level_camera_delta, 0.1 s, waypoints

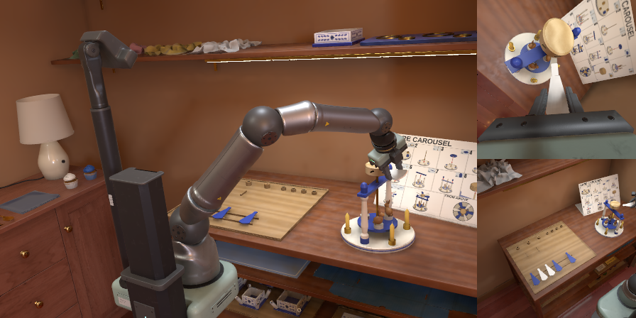R 433 529 1318, 34 85 41, 81 -48 34, 36. Camera 1594, -3 32 95, 100 10 0

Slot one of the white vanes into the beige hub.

R510508510499498498464
